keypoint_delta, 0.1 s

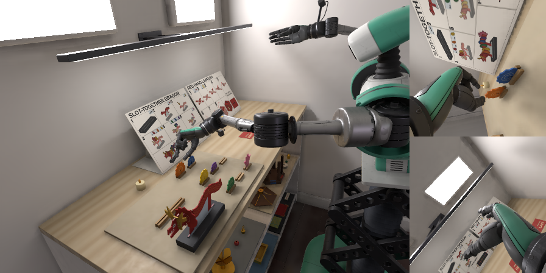R 312 88 1171, -99 14 -8, -7 2 100, 96, tips 15 -12 123, 21 106 124, 4 106 125, -13 107 122, -28 104 102. L -143 488 858, -45 65 -61, 85 11 -51, 12, tips 15 -28 124, 15 -66 125, 6 -43 74, -10 -40 66, -21 -39 60. Base. Camera 580, -4 43 90, 100 10 0

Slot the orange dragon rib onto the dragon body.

R500500499 L501509499498499500499499501t500500500i500500501m500500500r500500500l500500500 B500500500
